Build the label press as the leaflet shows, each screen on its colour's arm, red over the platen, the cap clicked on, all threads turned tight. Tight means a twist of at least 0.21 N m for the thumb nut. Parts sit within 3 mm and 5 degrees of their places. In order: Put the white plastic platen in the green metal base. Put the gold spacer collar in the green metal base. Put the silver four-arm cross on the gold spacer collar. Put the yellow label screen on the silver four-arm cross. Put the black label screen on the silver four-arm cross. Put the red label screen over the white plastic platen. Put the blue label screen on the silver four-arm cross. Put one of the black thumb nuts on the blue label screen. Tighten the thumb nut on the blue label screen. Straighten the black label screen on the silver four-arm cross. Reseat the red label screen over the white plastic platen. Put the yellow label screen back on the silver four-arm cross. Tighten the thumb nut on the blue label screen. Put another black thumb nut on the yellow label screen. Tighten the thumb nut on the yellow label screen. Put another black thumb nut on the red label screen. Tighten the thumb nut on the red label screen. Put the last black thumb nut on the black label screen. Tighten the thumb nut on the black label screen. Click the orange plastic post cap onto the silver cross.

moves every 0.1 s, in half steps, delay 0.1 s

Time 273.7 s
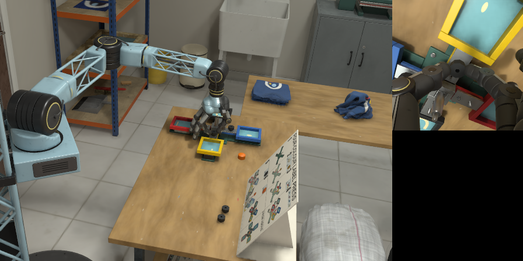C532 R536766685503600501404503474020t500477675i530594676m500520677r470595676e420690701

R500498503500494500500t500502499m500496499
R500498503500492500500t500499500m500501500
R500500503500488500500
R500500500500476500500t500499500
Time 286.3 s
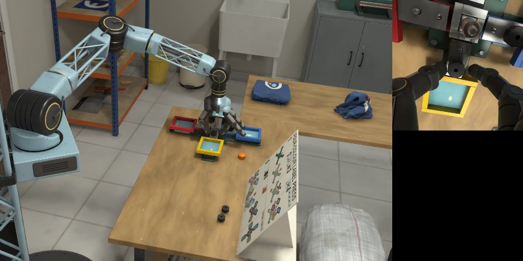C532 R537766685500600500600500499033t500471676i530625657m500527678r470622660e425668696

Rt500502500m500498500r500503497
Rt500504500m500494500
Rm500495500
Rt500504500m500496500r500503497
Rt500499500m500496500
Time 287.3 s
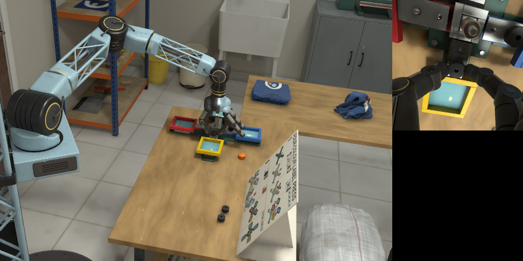C532 R537767685500600500600500499020t500475675i530622659m500519677r470618663e425668696

Rt500531486i500492506m500457475r500495504
R500502500t500530486i500492506r500496503
R500504500500510500500i500492505
R502504499500530500500i500492505r500497502
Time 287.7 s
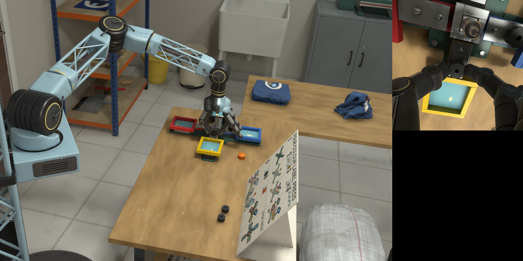C532 R537767685500600500600500499019t500477675i530612667m500519677r470611668e425668696

R503504500500548500500e498516504
R503504500500556500500i500493504
R504504499500548500500
R504504499500528500500i500494503r500499501
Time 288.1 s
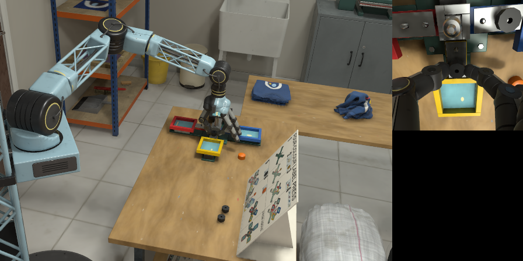C532 R537767685500600500594500467019t500476675i530603673m500519677r470608670e425670696

hold
hold
R503502500500500500500t500526489i500498501m500462480
R500502500500498500500t500511496i500499500m500483493r500502499
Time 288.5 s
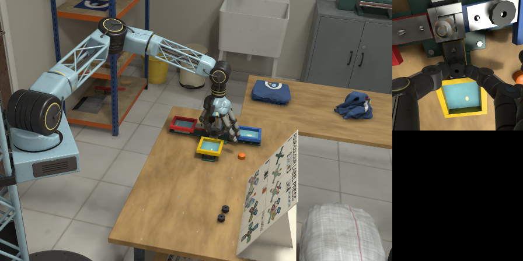C532 R537767685500600500592500461019t500476675i530599675m500519677r470606672e425670696

R500504500500496500500t500499500i500501500m500499500e497508503
R500504500500496500500m500501500
R500504500500492500500
R500502500500482500500t500499500
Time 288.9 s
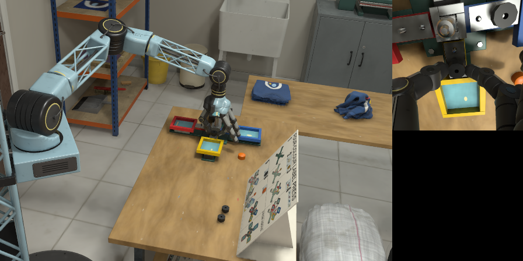C532 R537767685500600500593500464023t500474675i530600675m500521677r470608670e425670696

R502498499500456500500t500498500m500501500e500490497
R502494499500438500500t500496500m500503500
R500496500500454500500t500496500
R500498500t500498500
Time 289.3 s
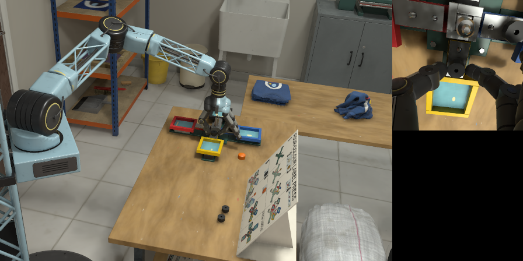C532 R537766685500600500600500496028t500472675i530600675m500523677r470608670e425668696

Ri500510494m500503500r500507495
Rt500501500i500517489m500503500r500509493
R500498500500500500500i500523483m500499501r500515487
R500500500t500504500i500517487m500496500r500512490
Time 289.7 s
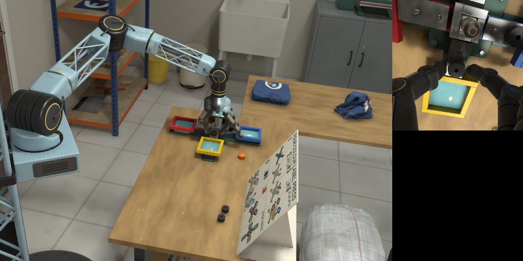C532 R537766685500600500600500499032t500471675i530611668m500526678r470614666e426667695

Rt500507500m500496500
Rm500495500
Rt500499500m500495500
Rt500501500m500499500
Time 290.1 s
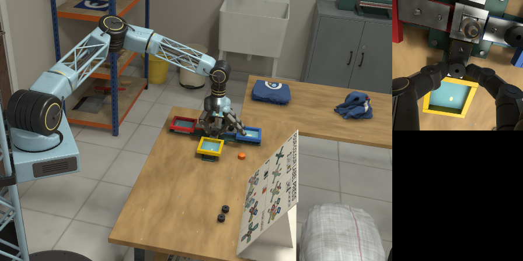C532 R537766685500600500600500499024t500474676i530625657m500522678r470625657e425667695

Rt500512496i500498502m500483493r500498502
Rt500524490i500494505m500467483r500494505
Rt500532485i500491508m500456474r500492507
R500500500i500492507m500457475r500492506
R502502499500506500500i500492506r500492506
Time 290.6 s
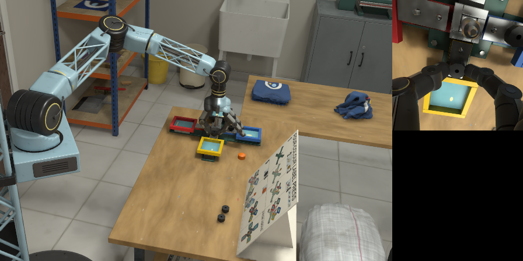C532 R537767685500600500600500499020t500476675i530620661m500520677r470620661e426667695

R502502499500534500500i500492506r500492506e498514504
R502502499500566500500i500494504r500492505
R503502500500582500500r500492505e498524507
R503502500500586500500r500493504
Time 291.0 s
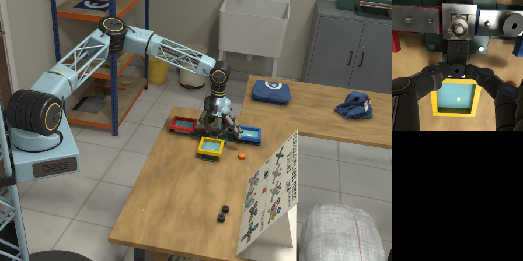C532 R537767685500600500597500475019t500477675i530609670m500519677r470611668e425669696

R504502499500572500500r500492504e501520504
R504502499500540500500
Rr500494503
R503500497502504499500i500504497r500494503
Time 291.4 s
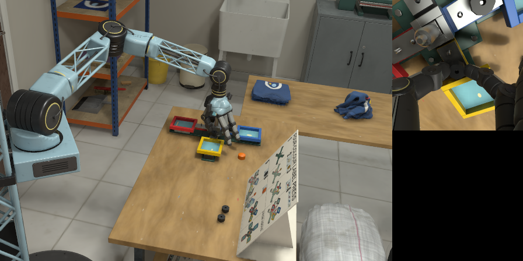C532 R537767685500600500576500435019t500477675i530604673m500519677r470601673e425673697

hold
hold
Rt500517493i500503498m500475489r500499500
Rt500502500i500502499m500497500r500502499
Rt500499500i500502499m500501500
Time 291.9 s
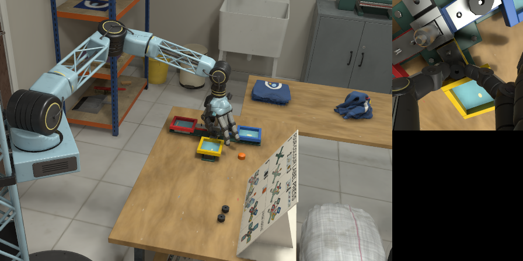C532 R537767685500600500575500434019t500476675i530602674m500519677r470595676e425672697

hold
R503500500t500501499
R501494502t500501499m500501500
R501478502t500497499i500503498m500506500r500504498
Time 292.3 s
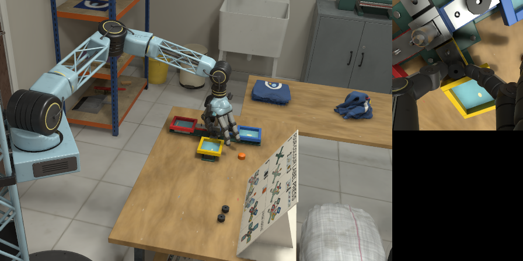C532 R537767684500600500575500433024t500473676i530604673m500520677r470597675e425672697

R502458496t500492500i500509494m500511501r500515491
R499436480500494500500t500487500i500511492m500513501r500519489e495468494
R499426459498486501500t500490501i500516488m500511501r500519488e498456488
R501440426498468501500r500513490e513452481
